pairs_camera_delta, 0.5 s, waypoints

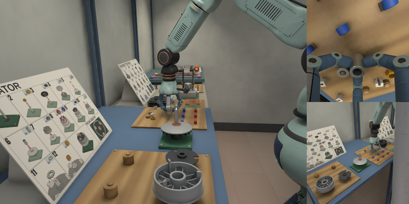R 75 47 998, 4 96 27, -93 13 -33, 19, tips 0 -18 132, 15 8 132, -15 9 131. Base. Camera 342, -4 -96 -27

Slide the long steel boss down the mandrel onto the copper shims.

position x=+0 y=-34 z=-56 rotation rx=-0.1 ry=+0.1 rz=-0.1 grip=-15 thumb thumb_x=+0 thumb_y=+5 thumb_z=-3 index index_x=-8 index_y=-4 index_z=-5 middle middle_x=+8 middle_y=-5 middle_z=-4
